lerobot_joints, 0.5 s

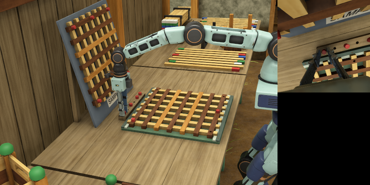R joints -13 75 3 37 -3 69 14, 704 161 45, 0 -1 -100, 1 -100 1, 28. Torso joints 384. Base. Camera 27 1605 873, 34 -84 -42, -93 -35 -6
{"j1.pos": -12.7, "j2.pos": 74.8, "j3.pos": 2.6, "j4.pos": 36.6, "j5.pos": -3.0, "j6.pos": 68.9, "j7.pos": 14.0, "grip.pos": 21, "t1.pos": 384.4, "forward.pos": 0.0, "left.pos": 0.0, "turn_left.pos": 0.0}

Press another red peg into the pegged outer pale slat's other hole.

{"j1.pos": -12.8, "j2.pos": 74.8, "j3.pos": 2.6, "j4.pos": 36.5, "j5.pos": -3.0, "j6.pos": 69.1, "j7.pos": 14.0, "grip.pos": 6, "t1.pos": 384.4, "forward.pos": 0.1, "left.pos": -0.1, "turn_left.pos": 0.0}
